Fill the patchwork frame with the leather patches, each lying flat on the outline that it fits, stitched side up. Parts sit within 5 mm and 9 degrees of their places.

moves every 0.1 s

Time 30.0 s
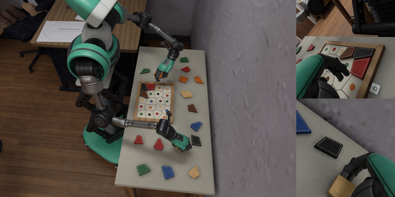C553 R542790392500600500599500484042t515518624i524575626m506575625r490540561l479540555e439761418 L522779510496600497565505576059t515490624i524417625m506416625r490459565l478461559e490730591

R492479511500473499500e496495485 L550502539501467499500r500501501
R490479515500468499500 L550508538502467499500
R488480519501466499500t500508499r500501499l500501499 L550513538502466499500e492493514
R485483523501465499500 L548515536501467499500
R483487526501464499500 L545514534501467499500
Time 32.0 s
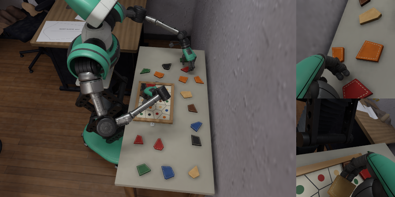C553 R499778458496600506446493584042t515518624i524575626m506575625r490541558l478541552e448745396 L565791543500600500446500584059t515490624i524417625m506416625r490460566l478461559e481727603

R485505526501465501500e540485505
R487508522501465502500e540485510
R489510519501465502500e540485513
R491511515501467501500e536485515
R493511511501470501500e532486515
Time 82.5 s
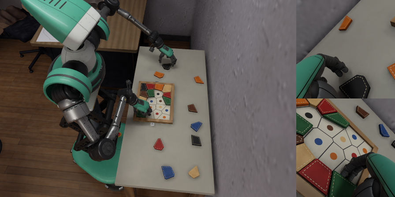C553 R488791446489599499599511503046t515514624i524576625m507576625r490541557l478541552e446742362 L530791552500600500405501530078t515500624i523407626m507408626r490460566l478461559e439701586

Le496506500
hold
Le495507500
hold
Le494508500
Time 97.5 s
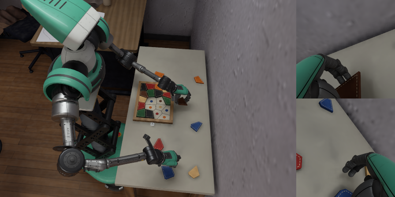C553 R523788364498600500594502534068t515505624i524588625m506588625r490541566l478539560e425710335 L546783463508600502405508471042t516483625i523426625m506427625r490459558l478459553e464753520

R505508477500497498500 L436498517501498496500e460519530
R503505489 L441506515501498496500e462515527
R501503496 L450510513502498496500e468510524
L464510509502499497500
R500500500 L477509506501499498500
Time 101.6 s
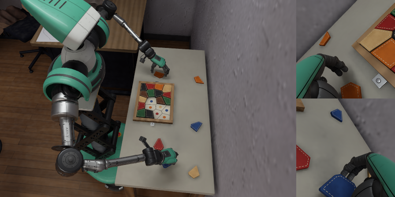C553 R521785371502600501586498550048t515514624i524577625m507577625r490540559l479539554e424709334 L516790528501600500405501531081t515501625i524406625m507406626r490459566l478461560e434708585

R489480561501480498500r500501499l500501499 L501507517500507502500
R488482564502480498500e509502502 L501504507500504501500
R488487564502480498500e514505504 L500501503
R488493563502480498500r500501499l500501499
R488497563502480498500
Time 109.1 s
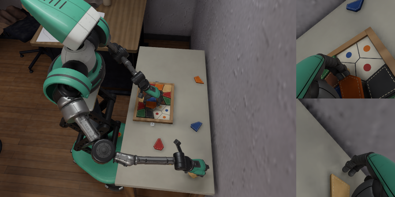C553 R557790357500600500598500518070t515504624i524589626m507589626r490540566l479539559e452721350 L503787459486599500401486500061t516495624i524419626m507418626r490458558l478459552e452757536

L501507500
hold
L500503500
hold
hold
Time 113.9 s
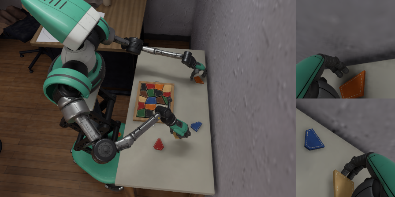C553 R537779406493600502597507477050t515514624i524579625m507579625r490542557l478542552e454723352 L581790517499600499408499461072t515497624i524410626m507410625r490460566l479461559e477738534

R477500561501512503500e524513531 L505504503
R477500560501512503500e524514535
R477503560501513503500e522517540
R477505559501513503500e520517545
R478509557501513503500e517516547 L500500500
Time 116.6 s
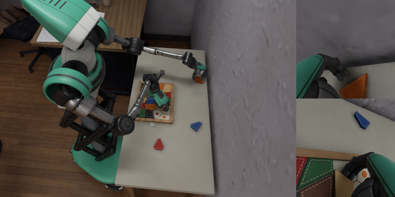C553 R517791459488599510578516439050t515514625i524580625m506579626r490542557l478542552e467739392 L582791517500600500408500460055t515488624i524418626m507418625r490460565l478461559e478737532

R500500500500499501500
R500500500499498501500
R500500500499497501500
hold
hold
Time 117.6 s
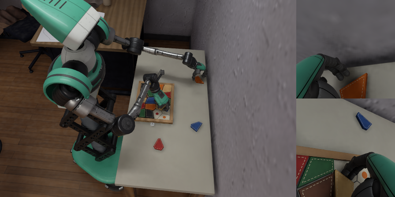C553 R517790459486599509579516441052t515513625i524581625m506580626r490542557l478542552e467739392 L582791517500600500408500460056t515489624i524418626m507417625r490460566l478461560e478737532

R501487499t500498500i500503500m500503500
R506483495t500494500i500506500m500506500r500499501l500499501e506491497
R513481490499500499500t500495500i500504500r500500503l500498504e508489494
R524481482498500498500r500500504l500499503e508487491
R533484476498499497500r500499503l500500503e507487489
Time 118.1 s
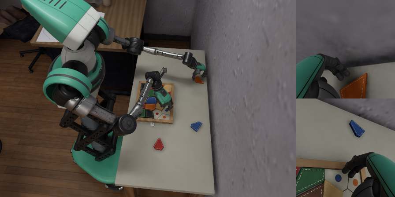C553 R522783455488599507579514441063t515507625i524586625m506586626r490542560l478540555e470735390 L582791517500600500408500460056t515489624i524418626m507417625r490460566l478461560e478737532

R542493469498499497500r500500502l500501503e505486488
R547503464498499497500r500500502l501500502e504489489
R550510463498500496500r500500502e503491493
R550513462498500495500r500500502l500500501e504493496
R549514463498499495500r500500502l500500501e505493501
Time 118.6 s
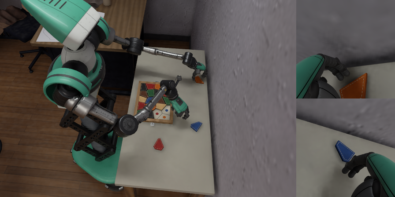C553 R543783440492600504581509441064t515507625i524586625m506586626r490541563l478540557e472729386 L582791517500600500408500460056t515489624i524418626m507417625r490460566l478461560e478737532

R547514464498499496500r500500502
R541512470498499496500
R532511476498500496500r500499501l500499501
R521509485498500496500
R512507491r500499501l501499501
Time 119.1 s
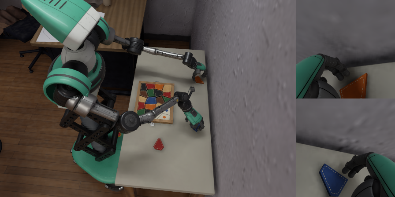C553 R564789424498600500581502442064t515507625i524586625m506586626r490541565l478539559e475727389 L582791517500600500408500460056t515489624i524418626m507417625r490460566l478461560e478737532

R505504496
hold
hold
R500500501
hold
hold
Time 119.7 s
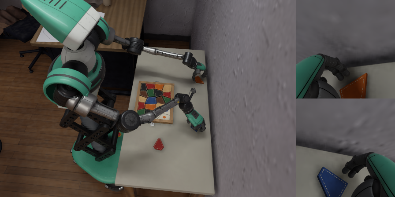C553 R566791423499600500581500442064t515507625i524586625m506586626r490540566l479539560e475727390 L582791517500600500408500460056t515489624i524418626m507417625r490460566l478461560e478737532

R500506499500500499500t500504500i500495500m500495500
R500511499
R500512499i500495500m500495500
R500508500t500504500i500495500m500495500
R500505500i500495500m500494500
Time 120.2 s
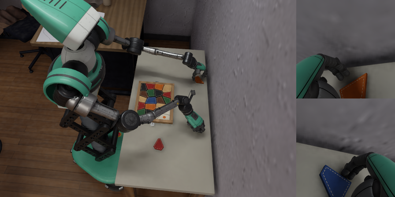C553 R566794423500600500581500442054t515511625i524580625m506581626r490540566l479539560e474728391 L582791517500600500408500460056t515489624i524418626m507417625r490460566l478461560e478737532

Rt500504500i500495500m500494500
Rt500504500i500495500
R499502500500500500500t500504500i500495500m501495500
Rt500499500i501500500m501494500
Ri500501500
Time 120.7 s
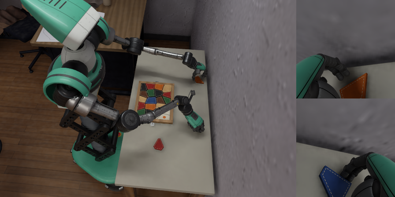C553 R566795423501600500582499442046t515513625i524575626m506575626r490540566l479539560e474728391 L582791517500600500408500460056t515489624i524418626m507417625r490460566l478461560e478737532

Rt500504499i500498499m500499499
Rt500509499i499495499m499498499r500500497l500500498
hold
R500500499m500497499r500500497l501500497
R500497499t501508499i500496500r500500497
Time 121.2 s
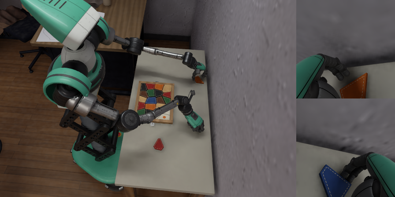C553 R566795423501600500582499442044t515514624i524574625m506573625r490540564l479539558e474729391 L582791517500600500408500460056t515489624i524418626m507417625r490460566l478461560e478737532

R499492500r500500497l501500498
R493485504499497500500r500500497l500500498
R485480509499494499500i499495499r500500497l500500498
R473479516498490499500e494498475
R463480522497488499500r500501498l500501498e492498474
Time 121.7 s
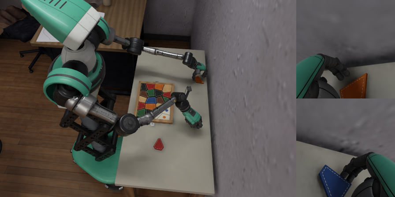C553 R560788426502600498586498448043t515515624i524574625m507573625r490540559l479539554e473728385 L582791517500600500408500460056t515489624i524418626m507417625r490460566l478461560e478737532

R455479528497485499500e491499476
R450481532497483499500e491501479
R448491533497483499500t500507500r499501499l500501499e491504484
R449502532497483499500e491507490
R455509528497484498500e492508494
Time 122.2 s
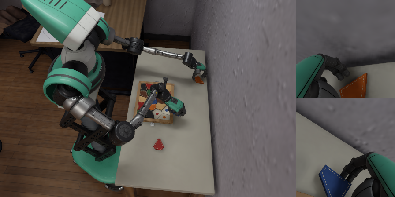C553 R537782441506600494596493473043t515515624i523573625m507572625r490541558l478541552e468729375 L582791517500600500408500460056t515489624i524418626m507417625r490460566l478461560e478737532

R464510522497485498500
R476509515498488499500
R486506509499492500500
R493504504500496500500
hold
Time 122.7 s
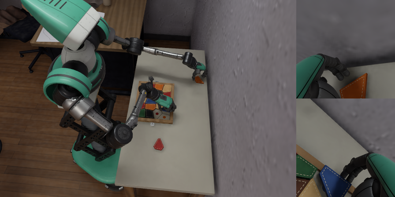C553 R526786448509599492599490491043t515515625i523573625m507572625r490542558l478541552e466732373 L582791517500600500408500460056t515489624i524418626m507417625r490460566l478461560e478737532

hold
hold
R500501499503498499500
R501503498507495499500
R501505496509494498500
R501505495509494498500
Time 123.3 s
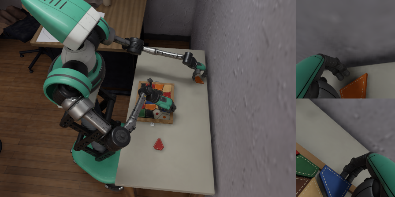C553 R526787448510599498599490495043t515515625i523573625m507572625r490542558l478541552e463732369 L582791517500600500408500460056t515489624i524418626m507417625r490460566l478461560e478737532

R500508497
R500509499
R499508501501499500500
R500505501
R500503501500500500500
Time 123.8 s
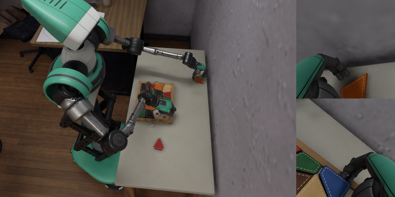C553 R526791447512599506599488499043t515515625i523573625m507572625r490542558l478541552e460733367 L582791517500600500408500460056t515489624i524418626m507417625r490460566l478461560e478737532

R501501502
hold
hold
hold
Rt501504500i500498500m500499500
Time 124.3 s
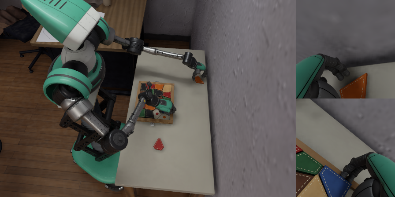C553 R526791448511599505599489499043t514515625i523573625m507573625r490542558l478541552e461733367 L582791517500600500408500460056t515489624i524418626m507417625r490460566l478461560e478737532

R500499500t501500500i500500501m500499500
Rt500499500i500501500m500501500
R500498501t500498500i500501500m500502500
R500493500t500498500i500502499m500503500
R499487499t500497500i500503500m500503500e503493497
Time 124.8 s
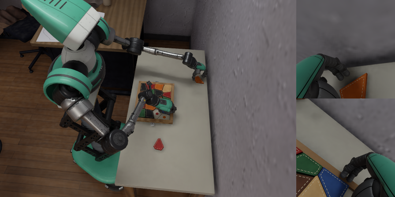C553 R526790448512599505599488499047t514513625i524575625m507575625r490542558l478541552e461733367 L582791517500600500408500460056t515489624i524418626m507417625r490460566l478461560e478737532

R498482493500502500500t500493500i500510500m500510500r500500502l500499502e501490493
R496481485499505501500t500492500i500512500m500512500r500500504l500499504
R494481473499510502500t500495500r500499503l500499503
R491484463499513503500r500500502
R489492452499515503500t501500500r500500502l500500502
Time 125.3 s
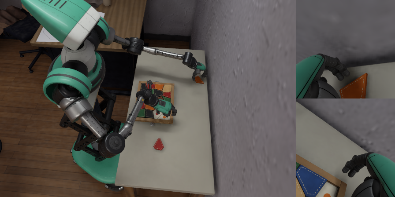C553 R523781436510599503598491485067t514505625i524588625m507587625r490541561l478540556e459728361 L582791517500600500408500460056t515489624i524418626m507417625r490460566l478461560e478737532

R488503446499516503500r500500502e479491473
R487510443499517504500r500500502e477490473
R487512443499517504500r500500502l501500502e476491476
R487513445499517504500r500500502e475491478
R488514447500516504500r500500502
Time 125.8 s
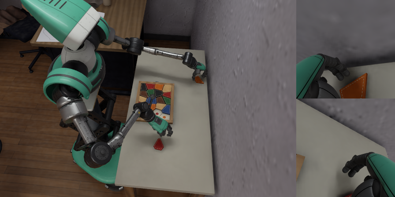C553 R517785410505600500592496460067t515505625i524588625m507587625r490541564l478540558e447724348 L582791517500600500408500460056t515489624i524418626m507417625r490460566l478461560e478737532

R490511455500515503500
R492510464500514503500r500499501l500499501
R495508476500511503500
R497507485500508502500
R499504494
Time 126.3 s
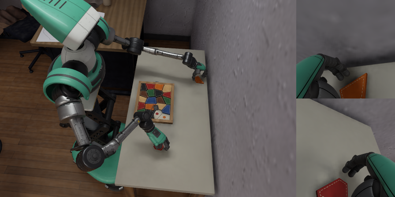C553 R513790394500600500581500441067t515505625i524588625m507587625r490540566l478539560e440722344 L582791517500600500408500460056t515489624i524418626m507417625r490460566l478461560e478737532

hold
hold
hold
R499506499499501500500t500504499i500494500m500495500
R499511498
R499513498t500504500m500495500
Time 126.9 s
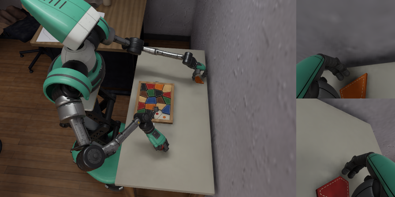C553 R513793393500600499580500440059t515509624i524583625m507583625r490540566l478539560e440723344 L582791517500600500408500460056t515489624i524418626m507417625r490460566l478461560e478737532

R500508500t500506500i500495500m500495500
R500504500i500495500m500495500
R500501500t500505500i500495500m500495500
Rt500504500i500495500m500495500
Rt499500500i500495500m500495500
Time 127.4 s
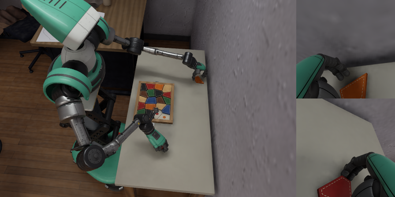C553 R513795393500600499580500440049t515513624i524577625m507577625r490540566l478539560e440724345 L582791517500600500408500460056t515489624i524418626m507417625r490460566l478461560e478737532

Rt500502500i500499500m499500500
Rt500507500i500499500m500499500r500500498l501501498
Rt501510500r500500497
Ri500497499m500497499l501501497
R500496500m500496499r500500497
R500491500t500508499i499495499m500495499r500500497l500500498
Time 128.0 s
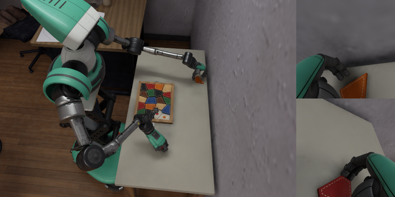C553 R513795393500600499580500440047t516514625i524577625m506577625r490540563l479540557e440724344 L582791517500600500408500460056t515489624i524418626m507417625r490460566l478461560e478737532

R500485502500495500500l500500498
R500481504500488499500r500500497l500500498
R500479508500479499500
R499479511500472498500i500496500m500496499r500501498l500501498e489480487
R499480514500467498500
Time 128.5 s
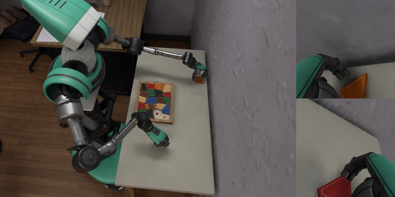C553 R513786396501600499592498462047t515514624i523577625m507577625r490540559l478540554e437718340 L582791517500600500408500460056t515489624i524418626m507417625r490460566l478461560e478737532

R499481517500464498500
R499486521500462498500r500501499l500501499
R499492523501462498500
R499497527501462498500
R500499530502463498500
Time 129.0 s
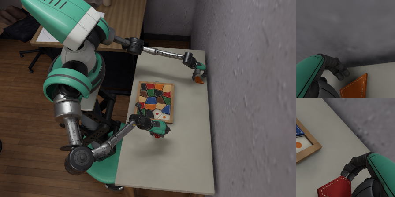C553 R513780406504600501597495524047t515514624i524577625m507577625r490542558l478542552e433712337 L582791517500600500408500460056t515489624i524418626m507417625r490460566l478461560e478737532

R500500534502463498500e514496504
R500500536502463498500
R500500538502462498500
R499501539502462499500
R500500537502462499500
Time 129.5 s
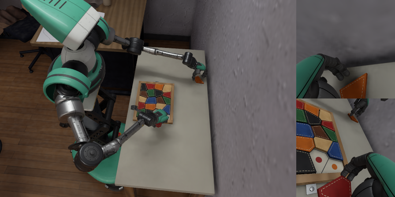C553 R513780424505600507563492577047t515514624i524577625m507577625r490542558l478542552e443711341 L582791517500600500408500460056t515489624i524418626m507417625r490460566l478461560e478737532

R500500534502463500500
R500500530503462500500
R500499528503462500500
R499499525503462500500
R499500523503462500500
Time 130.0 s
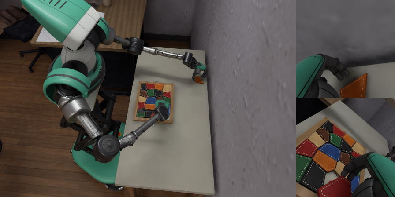C553 R513780439498599512504488599047t515514624i524577625m507577625r490542558l478542552e458716353 L582791517500600500408500460056t515489624i524418626m507417625r490460566l478461560e478737532

R500504519503462500500
R501508516503463501500
R501510513502465501500e528506544
R500510510501468501500e525502543
R500508507501475500500e518501535
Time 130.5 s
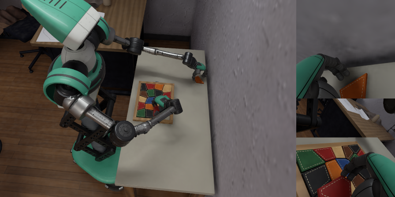C553 R512784447489599513446483583047t515514624i524577625m507577625r490542558l478542552e471721373 L582791517500600500408500460056t515489624i524418626m507417625r490460566l478461560e478737532

R500507504500483500500e511502525
R500504501500491500500e506501514
hold
hold
hold
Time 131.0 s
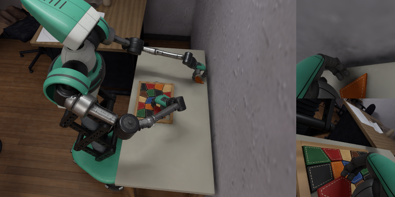C553 R512786448486598511433483573047t515514624i524577625m507577625r490542558l478542552e474722380 L582791517500600500408500460056t515489624i524418626m507417625r490460566l478461560e478737532

R500504499501501498500
R500507498501501496500
R499506497501501497500
hold
hold
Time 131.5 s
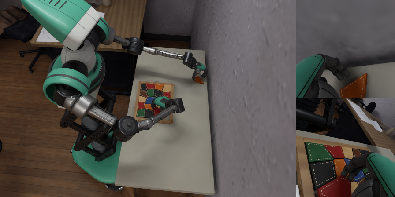C553 R512788447490599512434484573047t515514624i524577625m507577625r490542558l478542552e473722378 L582791517500600500408500460056t515489624i524418626m507417625r490460566l478461560e478737532

hold
R500504500501500500500
R500508500
R499508500
R500505500
R500502500
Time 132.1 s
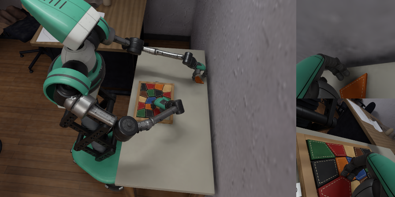C553 R512790447490599513434483573047t515514624i524577625m507577625r490542558l478542552e473724379 L582791517500600500408500460056t515489624i524418626m507417625r490460566l478461560e478737532

hold
hold
Rt501504500i500498500m500498500 L501506498t500495500i500505500m500505500
R500500500t500501500i500501500m500500501 L502511496500501500500
Rt500499500m500501500 L501512497t500495500i500505500m500505500
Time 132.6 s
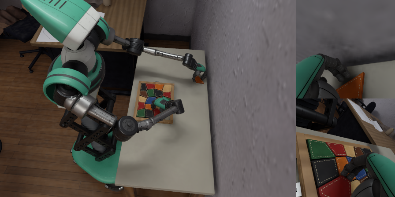C553 R512790448490599513434484573049t516514624i524578625m507578626r490542558l478542552e473724379 L583794517500600500408500461048t515485624i524422626m507422625r490460566l478461560e478737531

R500499500t500498500i500502500m500501500 L501508499t500496500i500505500m500505500
R500493500t500497500i500502500m500502499 L500505500t500496500i500505500m500505500
R499487499t500496500i500503500m500503500 Lt500496500i500506500m500505500
R498482494t500492500i500508500m500509500r500500502l500500502 Lt500496500i500506500m500505500
R497481486499500499500i500509500m500509500r500500504l501498505 Lt500499500i500506500m500505500
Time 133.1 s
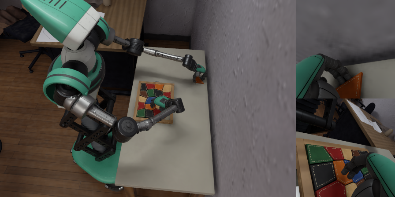C553 R512785446490599513434484573061t516508624i524584626m507584626r490542559l478542553e473722377 L583795516500600500408500461039t515482625i524428626m507428625r490460566l478461560e478737530

R496480475m500507500r500499503e493487475 Lt500498500i500502500m500501500
R494481465498500499500l500500503e489485469 Lt500493499i499503499m500502499r500500499l501500499
R492487453498500499500r500500502l500500502e483487465 Lt501490499r500500497l501500497
R489495444497500499500r500500502e477491463 L499500500t501489498i499504499m500503499
R489499438497500498500e474491463 L500496500t501491498r500500497
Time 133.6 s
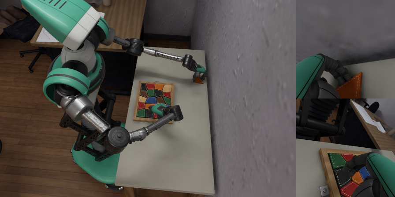C553 R508779425493599510433488574069t516504624i524589625m507589626r490541563l478540558e466716361 L583795516500600500408500461038t515481624i523429626m507428625r490460563l479461557e478737530

R488500435497500498500t499500500r500500502l500499501e472490465 L499491499i500505499r500500497l501500497
R488498434497500498500r500500502e471488468 L496484494500505500500
R487496434497500499500e471488472 L490481488500511500500t500492499r500500497e493501516
R487493434497500499500r500500502l501500501e471487475 L482479479500520500500l500499498
R488490435497500499500e472487478 L475479471500527501500r500499498
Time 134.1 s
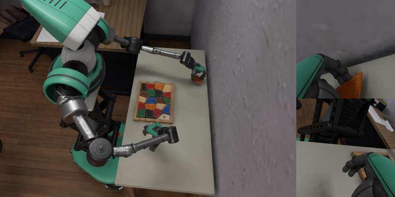C553 R502777392496600505433494574069t515504624i524589625m507589626r490541565l479539559e451711345 L578787510500600500402500479038t515481624i524429625m507428625r490460560l479460554e475738536

R489489441497500498500e475487482 L468479461500532501500
R490491448497499498500 L463480453500534501500t501492499r500499499l500499499
R492493459497499498500 L459482449500536502500m499504499r500499499
R494495467497500499500 L458486449500536502500
R496496479 L459491449500536502500
